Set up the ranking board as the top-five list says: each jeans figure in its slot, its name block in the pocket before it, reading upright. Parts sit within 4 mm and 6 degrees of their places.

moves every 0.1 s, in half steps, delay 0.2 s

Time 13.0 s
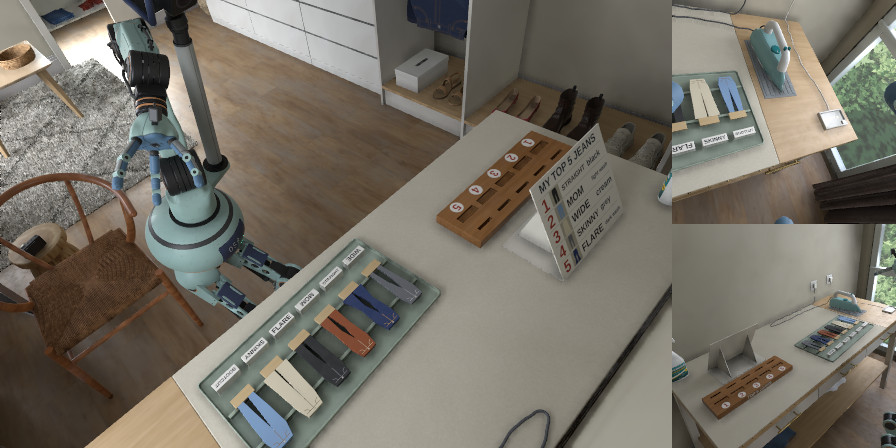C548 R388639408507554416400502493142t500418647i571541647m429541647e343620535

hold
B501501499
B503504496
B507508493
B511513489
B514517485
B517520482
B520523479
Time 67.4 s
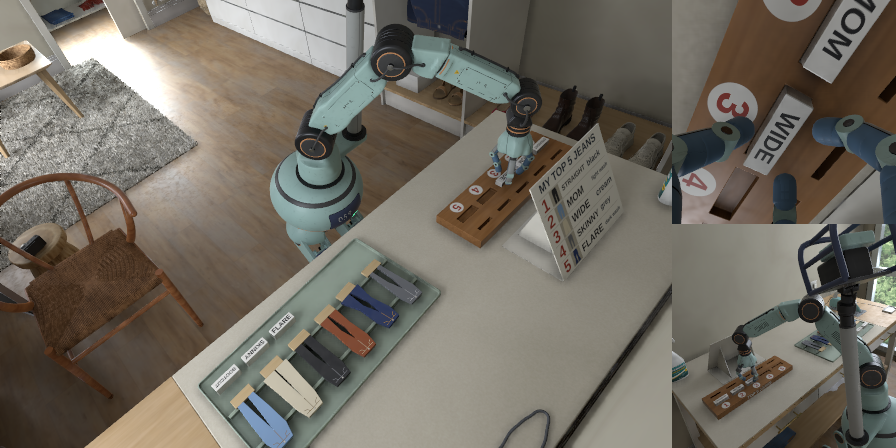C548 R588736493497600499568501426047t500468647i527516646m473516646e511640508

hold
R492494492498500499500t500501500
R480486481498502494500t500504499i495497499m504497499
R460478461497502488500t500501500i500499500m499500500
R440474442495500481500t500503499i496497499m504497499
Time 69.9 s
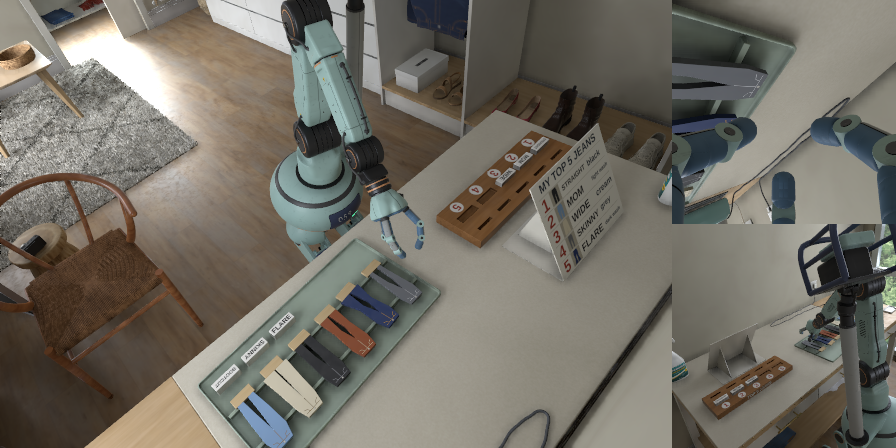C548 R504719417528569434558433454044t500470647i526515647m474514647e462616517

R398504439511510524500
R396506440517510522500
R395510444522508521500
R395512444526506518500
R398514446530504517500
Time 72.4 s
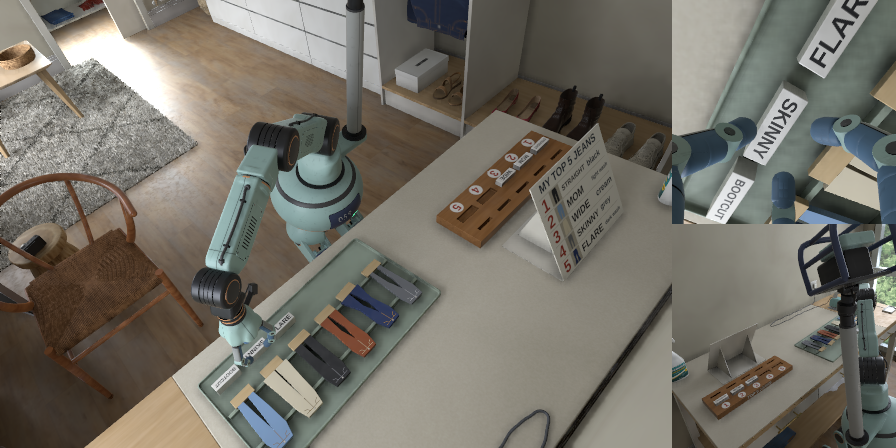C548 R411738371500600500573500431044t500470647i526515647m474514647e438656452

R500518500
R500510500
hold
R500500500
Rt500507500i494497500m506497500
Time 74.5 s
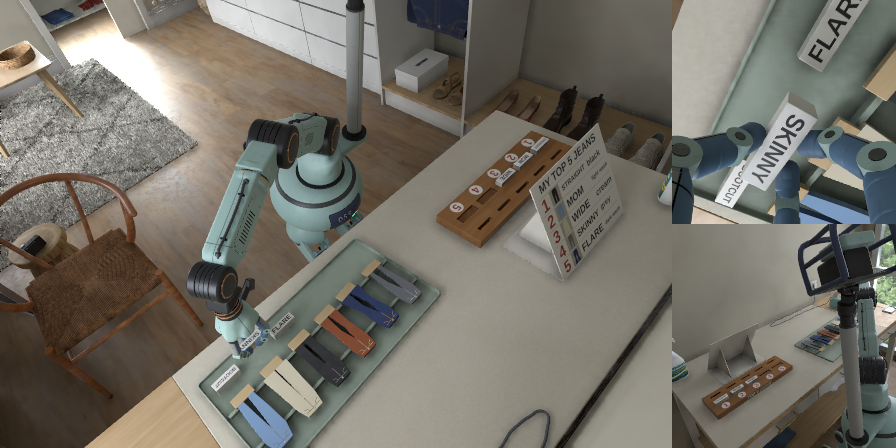C548 R411732371500600500572500431022t500477647i513511645m487511645e437655453

R522480506496500501500
R546468516489502505500
R567462525481504507500i498494498m502494498
R583460531473506508500
R591464535467506507500
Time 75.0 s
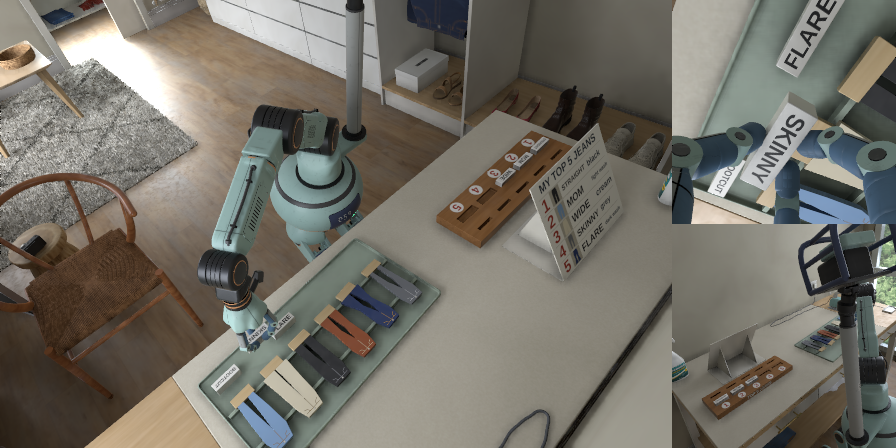C548 R418727374497600494572498430022t500477647i513511645m487511645e442649457

R596468538466506505500
R601470540465504501500
R601474540464502498500
R601478542465500493500
R597484543470498490500
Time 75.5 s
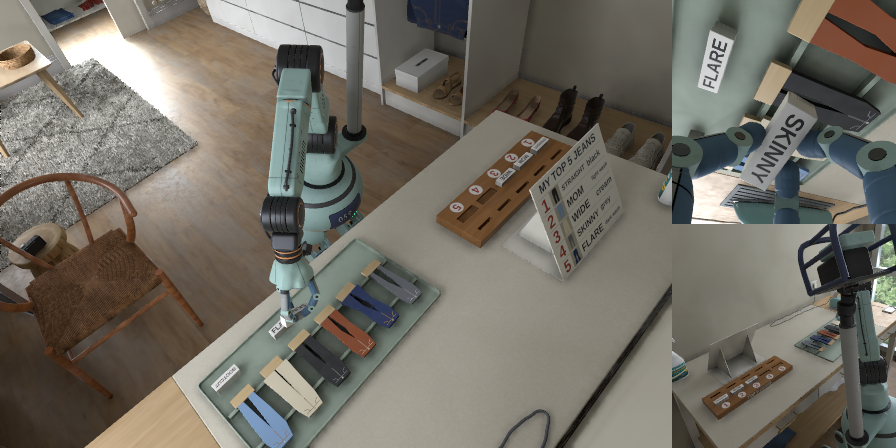C548 R444718383492593463569478431022t500477647i513511645m487510645e458627481

R598486545472496489500
R598488547475496486500
R596492548481494483500
R595496548486494481500
R595498550490494480500
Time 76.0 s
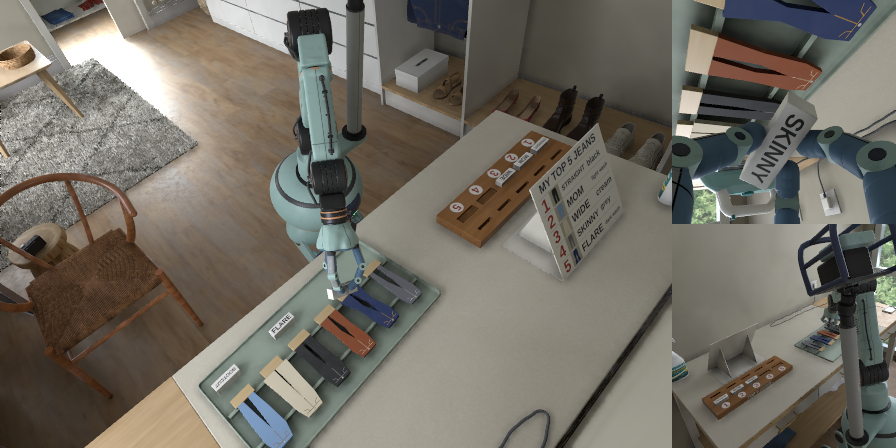C548 R471714394502579439566453442022t500477647i513511645m487510645e464619504

R599500555494492479500
R595502559498492480500
R594504561503492481500t500510497i499494499m501494499
R594508563509492481500
R595510565514492484500
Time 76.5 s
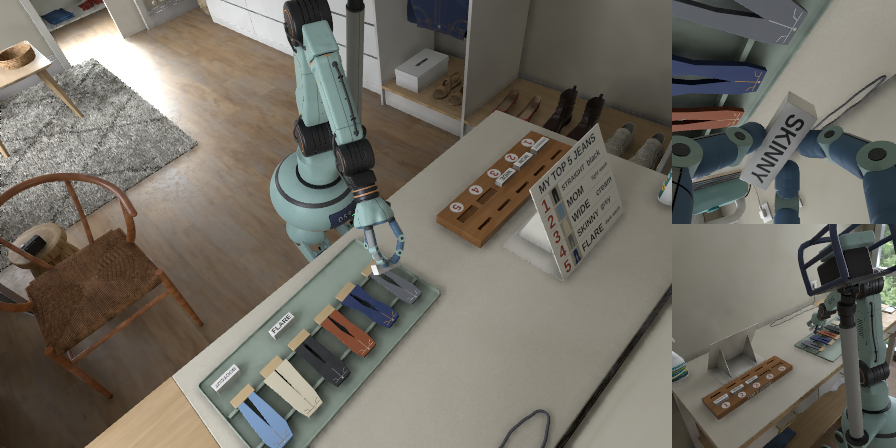C548 R496714409520573434559438449022t500477647i513511645m487510645e463616515

R591512566517492487500
R588512569522492490500
R589512573525494493500
R589514573528494496500
R585516574529492500500
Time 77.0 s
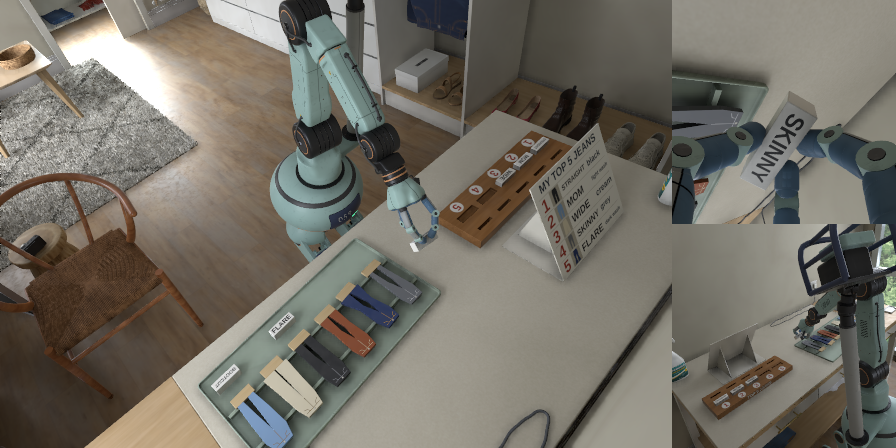C548 R520717427534578447555438443022t500477648i513510645m486510645e461616518

R583518574533492505500
R583518574534494511500
R583520572533496516500
R581520573532496518500
R578522572531498522500
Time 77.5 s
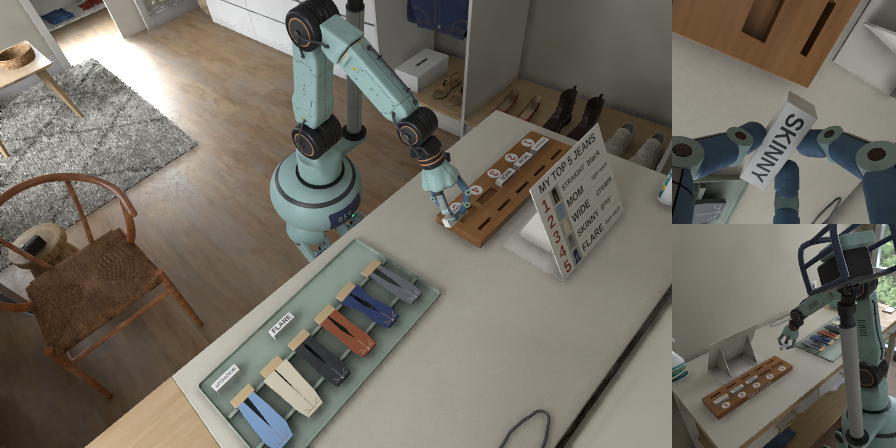C548 R542721448531591472560458432022t500477648i513510645m486510645e466617513

R574524571528498527500
R573526567525500530500
R567530562521500530500
R557532555515498525500
R547532549511498518500
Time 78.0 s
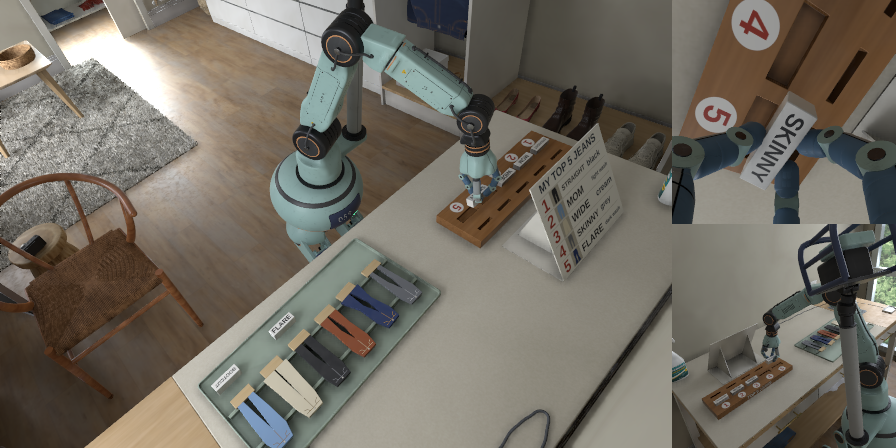C548 R562728468507600496566492425022t500477648i513510645m486510645e486625504

R532526533507496510500
R516520518504496505500
R506510507
Rt500510496i500493499m500494499
hold
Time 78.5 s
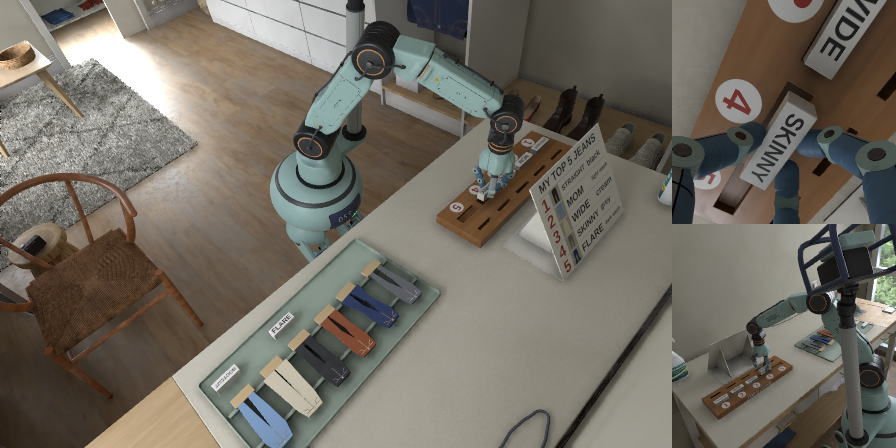C548 R571735478494600503568506427022t500477648i513510645m486510645e501634502

Ri497495497m503495497
R500502500
R498504501502500501500
R498508501
R500510500
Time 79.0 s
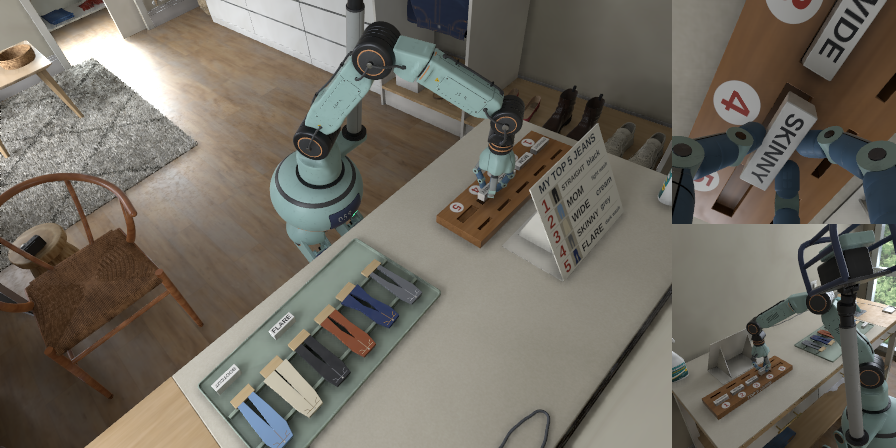C548 R571735478494600503568506427022t500477647i513511645m487510644e502634502

R501510502
R499510502501500502500
R500510500
R500508500
R500508500
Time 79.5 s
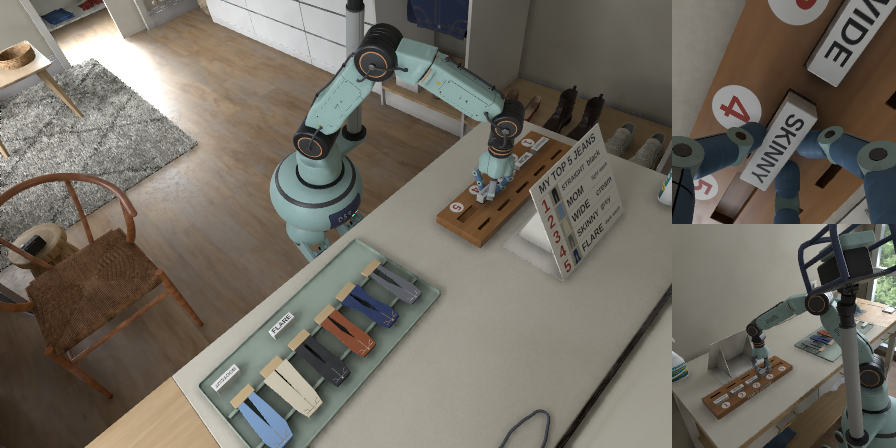C548 R571738478493600505568508427022t500477647i513511644m487511644e503635501

R500510500
R500510500
R500506500
hold
hold
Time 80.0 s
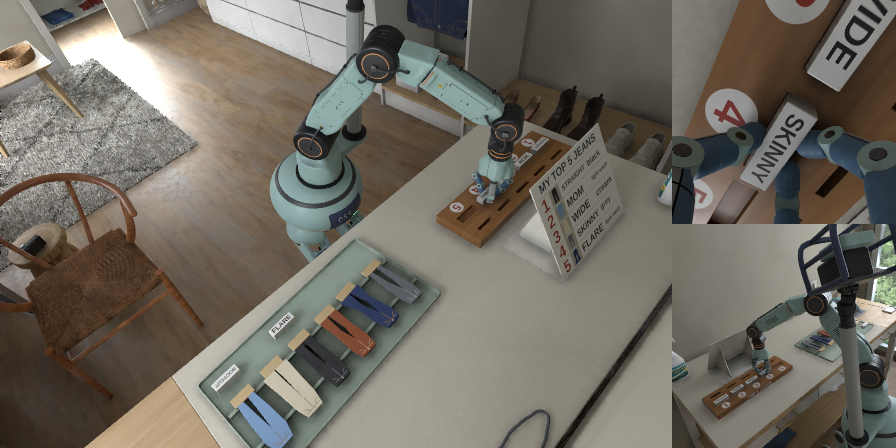C548 R571740478493600505568508427022t500477647i513511644m487511644e504636501

R500500500499500498500t500508497i499496499m501496499
R500498500496500495500t500501498i505500501m495500501
R500498500495500495500t500494499i512504502m488504502
R500498500495500495500t500492499i514505502m486505502
R500498500495502495500t500492500i513505502m487505502
R500498500i506503500m494503500
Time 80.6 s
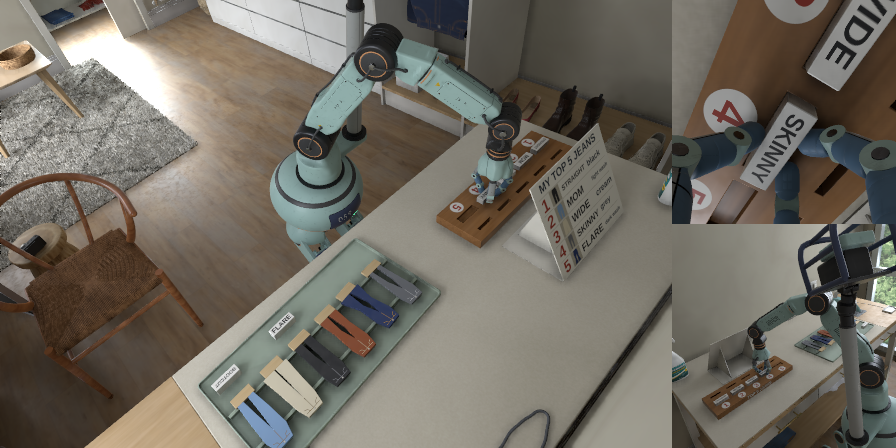C548 R571740478496600502568505427028t500476647i516512645m483512645e503635502

R500496500498500499500t500498500i502501500m498501500
R500494500
R500488500
R500482500
R500478500
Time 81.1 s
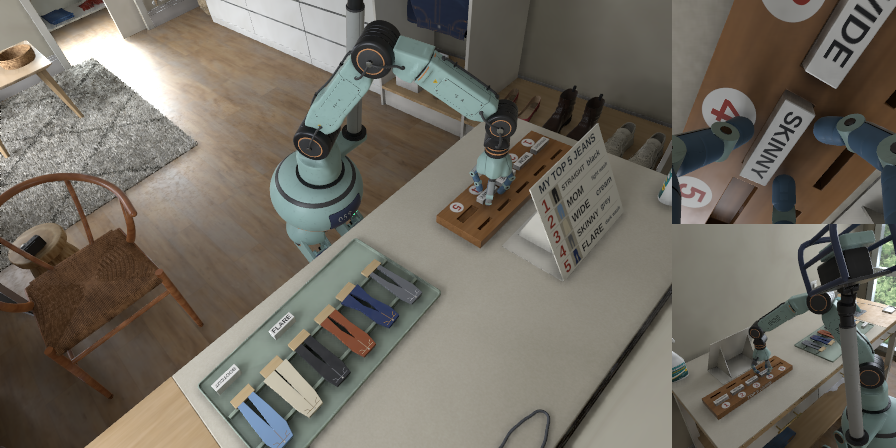C548 R571739478498600499568501426048t500468646i528516646m472516646e501634502

R500478500
R500486500
hold
hold
hold
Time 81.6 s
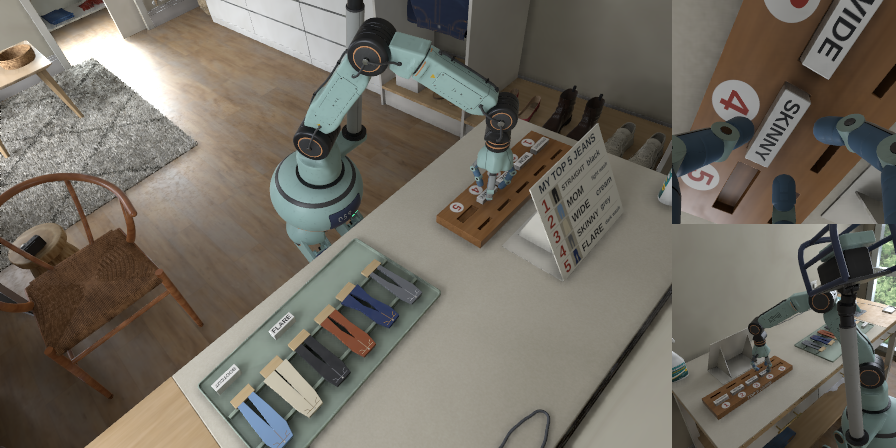C548 R571734478498600499568501426048t500468646i528516646m472516646e499632503

R492494492499500498500t500502499i497498499m503498499
R481486483498500494500t500506499i493496498m507496498
R463478463494496487500t500501500i498499500m502499500
R444474447491492482500t500504500i495497499m505497499
R433474438485486477500t500498501i503501501m497501501
R427476433478482475500m498501501
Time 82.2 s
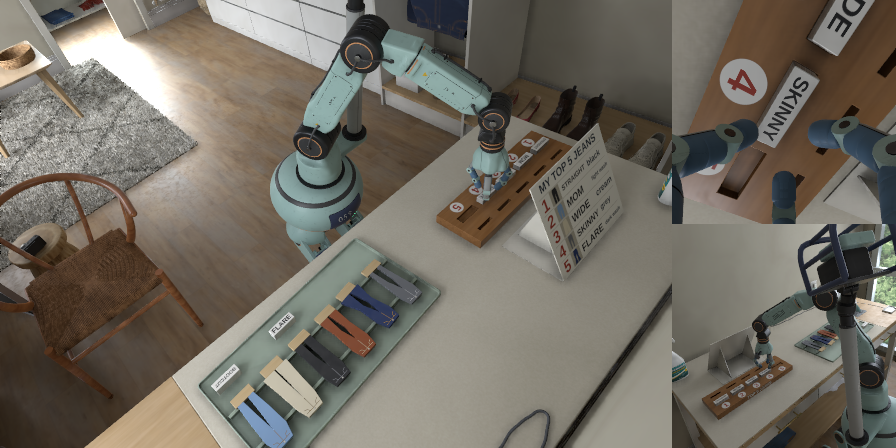C548 R567731473503600497569496427039t500472646i523514645m477514645e493629503

R425478432475484478500i503502501m497502501
R422480428472484481500
R422480428469484486500
R419480427466484491500
R419482427463486496500
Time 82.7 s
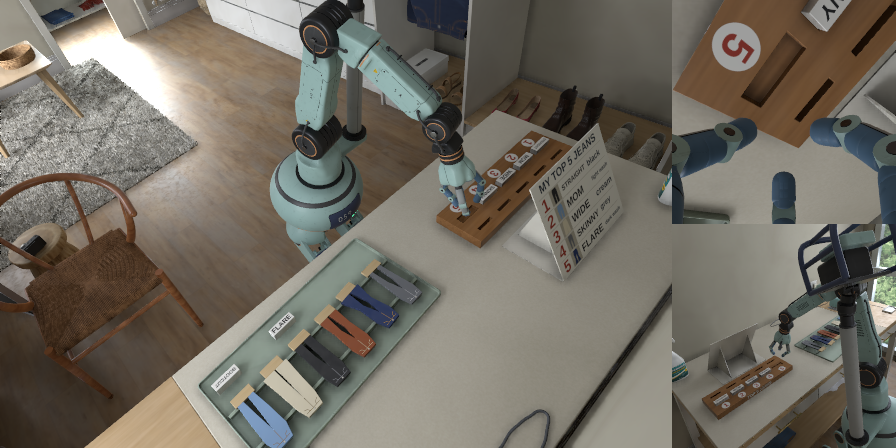C548 R548725455526595481575468442043t500470647i525515646m475515646e472619509

R419484425463488500500
R417484428465488508500
R414486429466486514500
R413488435470486519500
R407490437474486526500
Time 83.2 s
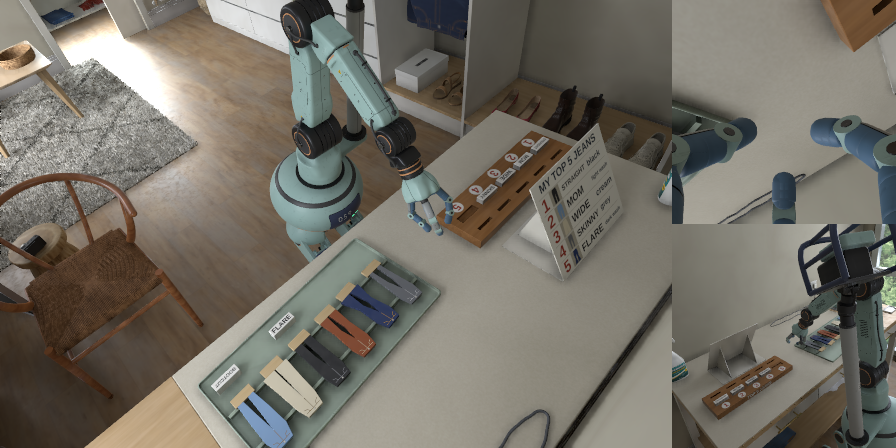C548 R526720434534583456580450467044t500470647i525515646m474515646e462616516

R405494441479486531500
R401498445486486533500
R399504451493486535500
R394510455502488537500
R395514459510488535500
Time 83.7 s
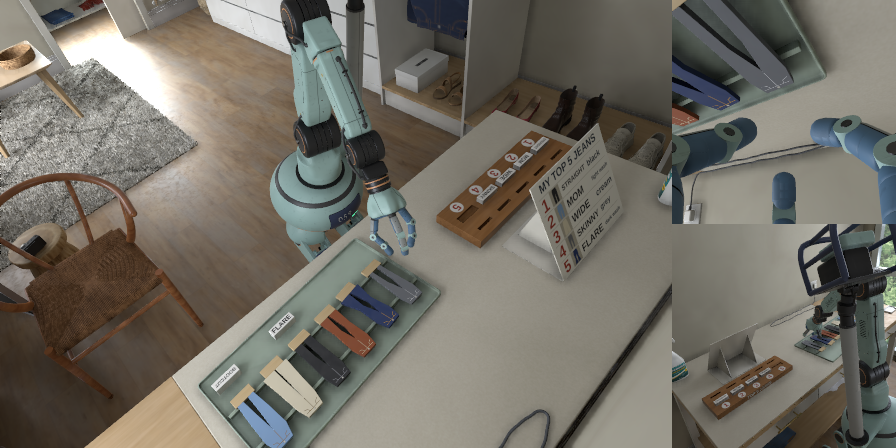C548 R501717418522579443593466489044t500470647i526515646m474515646e462616518

R396516461515488533500
R394520461521488531500
R396520461526488528500
R399522460529486523500
R400524462532484518500
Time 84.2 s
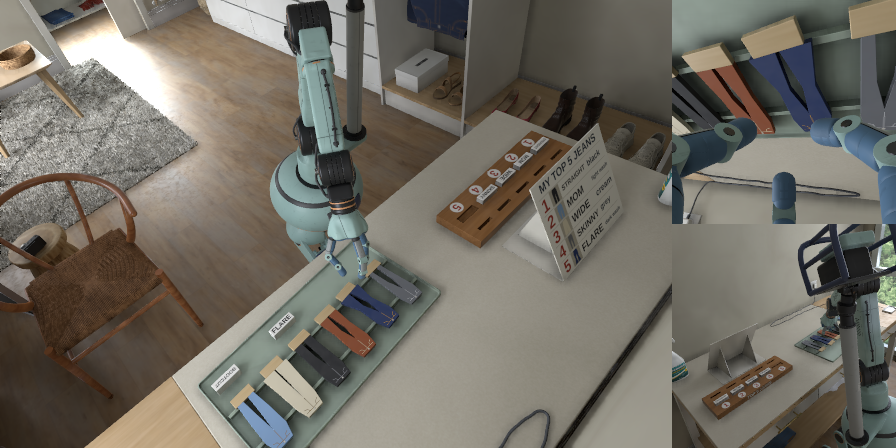C548 R472721407504588453600496501044t500470647i526515646m474515646e463618508

R402526463532484512500
R404526462533484507500
R406526462532482503500
R411528465531480498500
R421528470524486495500
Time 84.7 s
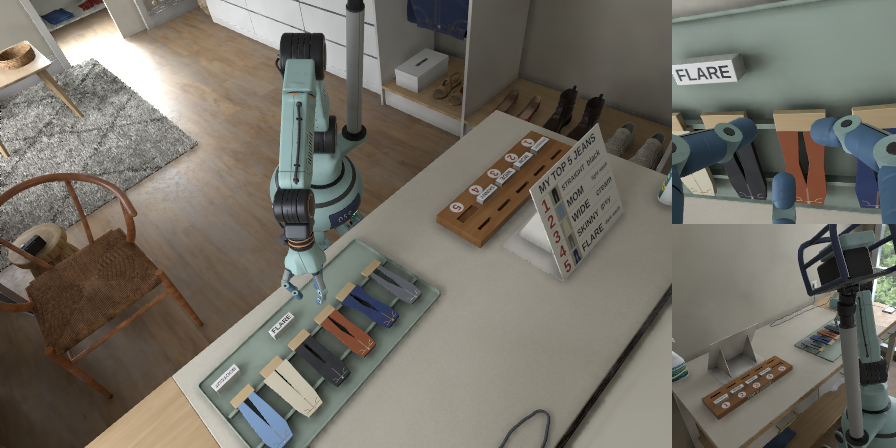C548 R445727398496598480598507517044t500470647i526515646m474515646e459625485

R435526475516492498500
R454522484
R475516491502500499500
R491508496
R498502499
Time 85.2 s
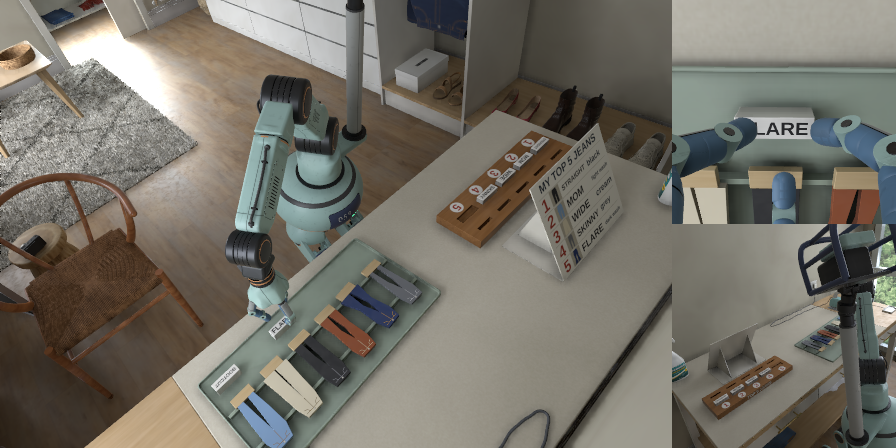C548 R425734391500600500596500529044t500470647i526515646m474515646e448638467

hold
hold
R500510500
R501520502
R502530501
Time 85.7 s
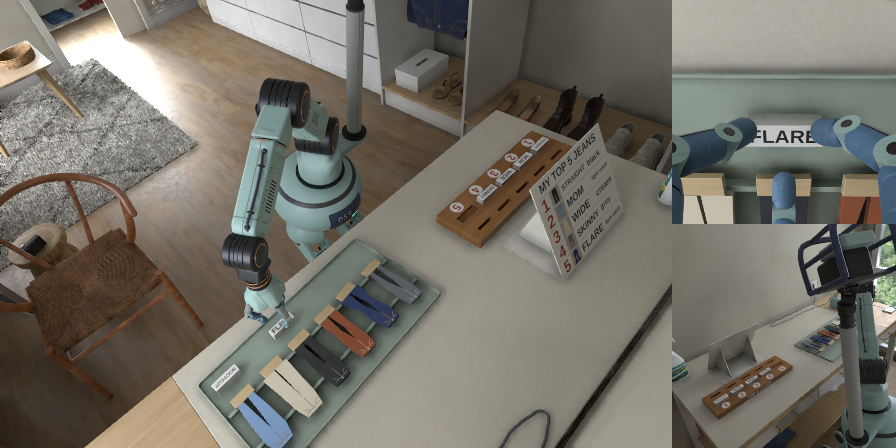C548 R424735390500600500596500529044t500470647i526515646m474515646e447638466

R502536499501502502500
R500530500
R500518500
R500508500
hold
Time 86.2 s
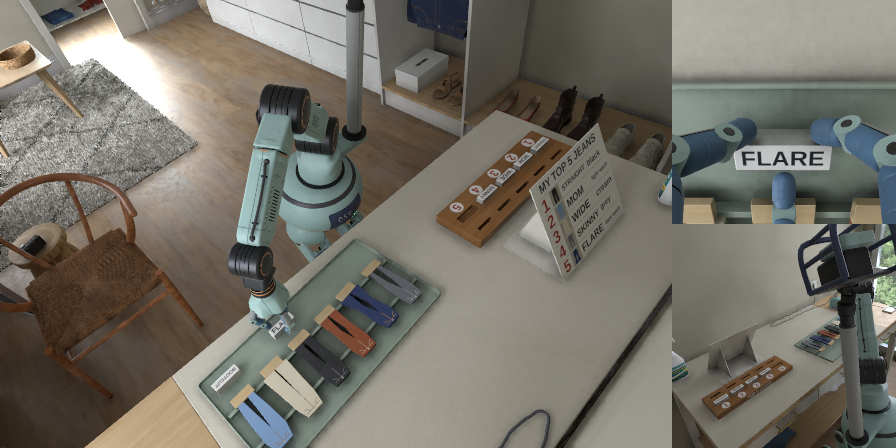C548 R424743390499600500596501528044t500470647i526515646m474515646e447641464

hold
Rt500512500i490494500m510494500
hold
Rt500512500i490494500m510494500
Rt500500499i499500499m502499499
Rt500502497i496500497m507496495
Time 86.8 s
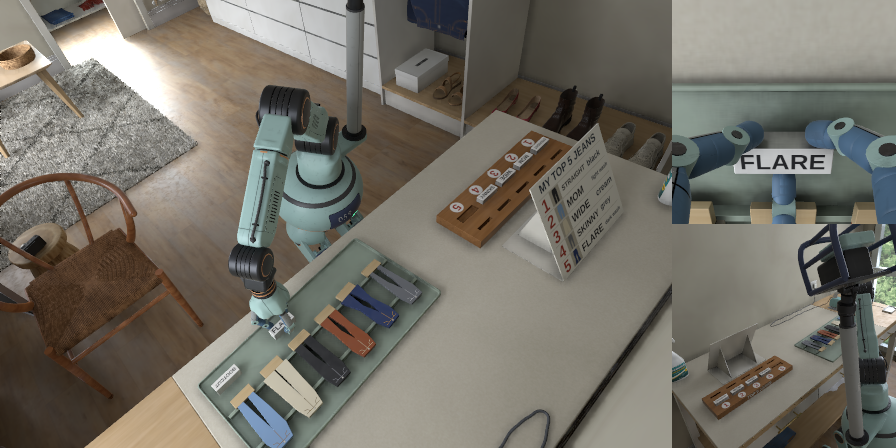C548 R424744390499600500596501528030t500478647i520511647m479512647e447641463

Rt500503497i495499496m509494494
R500496500i495500497
R500488500t500506498i493499498m510494496
R500474500i494500499m509494497
R500462500t500505499
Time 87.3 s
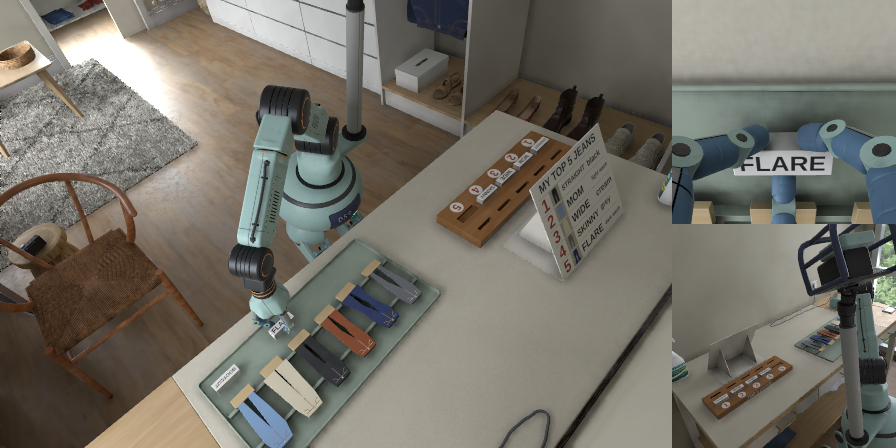C548 R424743390499600500596501528026t500480646i518509645m480512646e447641463

R500458500i494501499
R500460500
R500472500
R500488500
Ri494502498m511493495
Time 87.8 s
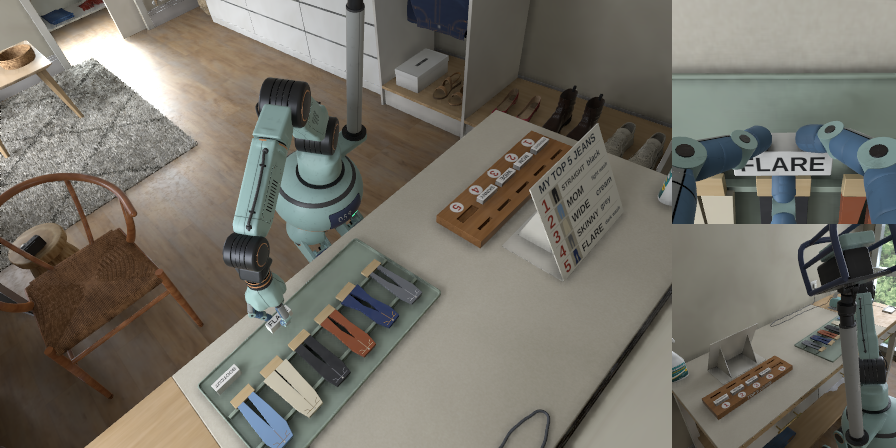C548 R424734390499600500596501528025t500482646i516509645m479512647e448638467

hold
hold
R511492501i495497498m511494496
R524484504496504499500
R540478510488514501500
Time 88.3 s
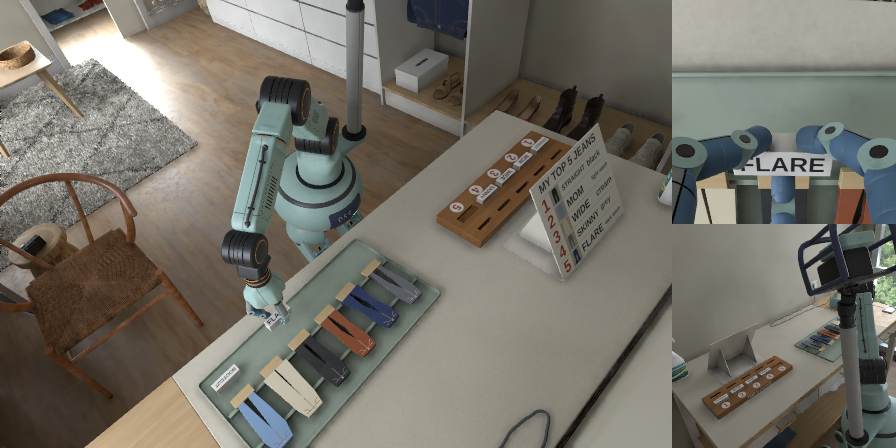C548 R424733390499600500596501528025t500482646i516509645m479512647e448638467

R549474513484524502500
R554474514482528503500t500504498i495501498m509494496
R549478513482530501500
R551480513481532497500
R551482513478532496500i495502499m509493496
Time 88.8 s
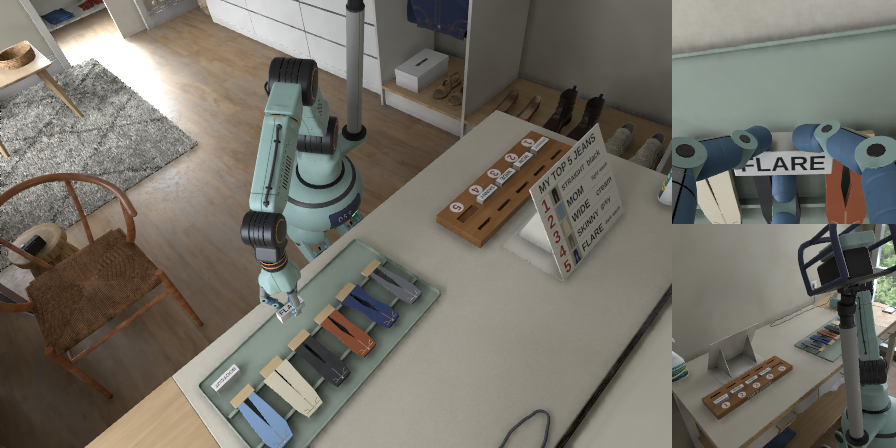C548 R435727393497599489599505512024t500482646i516506645m480512647e454630477

R553482512479532493500
R553482512480530489500
R554482514480530487500
R554482514480530487500i494503499m509492496
R554484514481528485500
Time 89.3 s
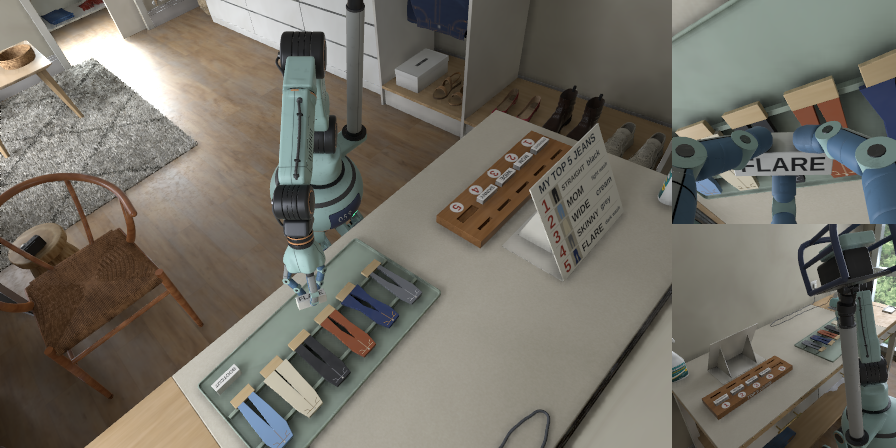C548 R449722395496596471598499482023t500482645i516507645m479512647e460623490

R554486514481528483500
R554486514482528480500i496499498m511495495
R556484513485526477500
R554486514487526477500
R552488515487526475500
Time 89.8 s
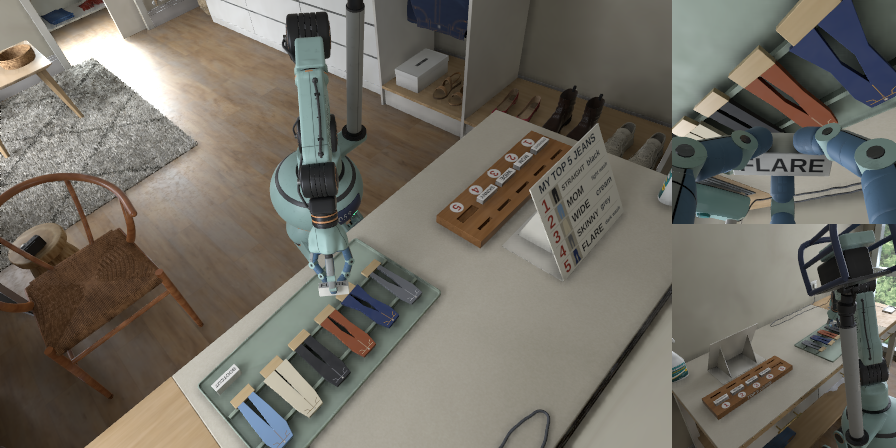C548 R464717399499589454588479457023t500482645i514508645m478512647e463619503

R554488516488526472500
R552488517492524471500
R552490517494524471500m509493496
R551492519496524470500
R551492519498524471500
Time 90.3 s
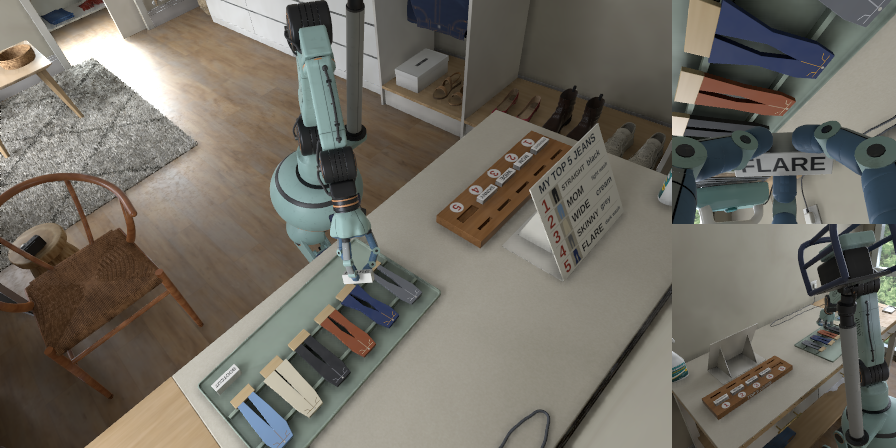C548 R479714403507582444567454441023t500482645i515506645m479513647e463617511

R551494519500522471500
R551496519502524468500
R547496520504524470500
R546498524506524469500i495502499
R544500525508522471500
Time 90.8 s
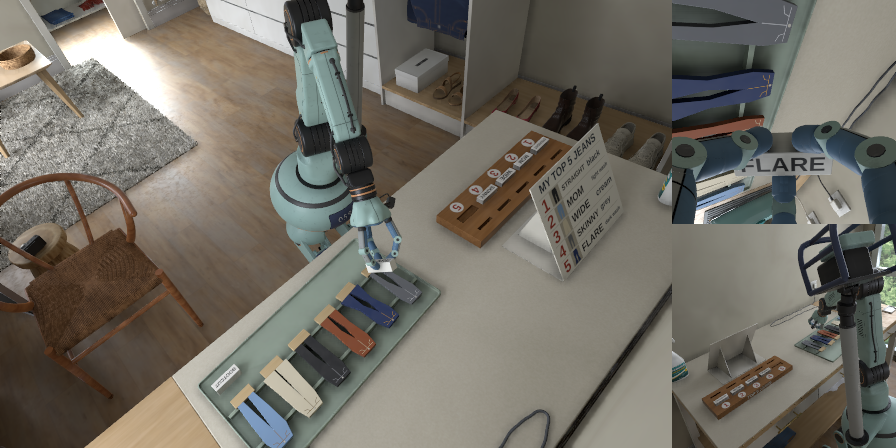C548 R493712408516578440537439430023t500482645i515506645m479512647e463616515

R545502527511522472500
R543502527513524472500
R542504530515524473500
R540506530518524474500
R538506531518524476500
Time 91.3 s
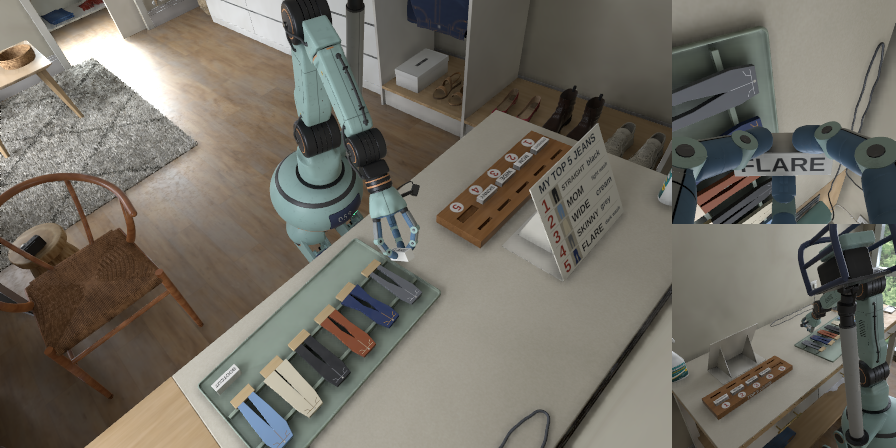C548 R505712415524578442502440420023t500482645i515507645m479512647e462616518

R536506532519524478500
R536508533521524478500
R537508535523524479500
R535508536522524483500
R536510538525526485500
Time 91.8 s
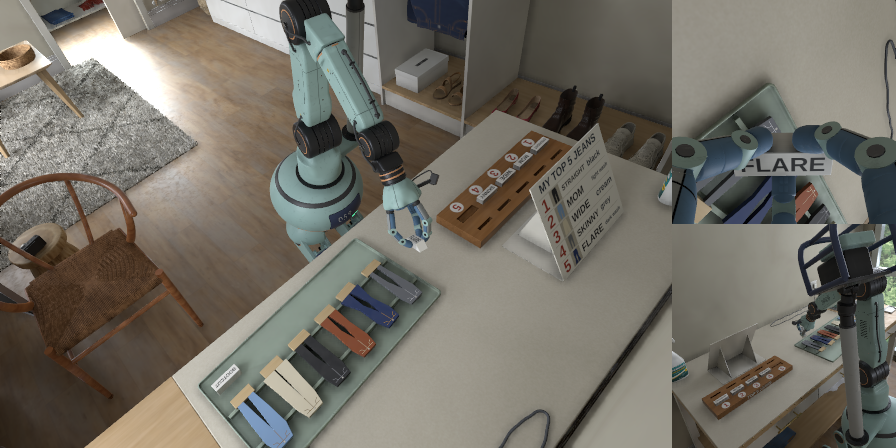C548 R515714424528582450471457414023t500482645i515507645m479512647e461616518

R536512538525526487500
R535512536526526489500
R537512537526526491500
R537512537527526492500
R535512536526528495500
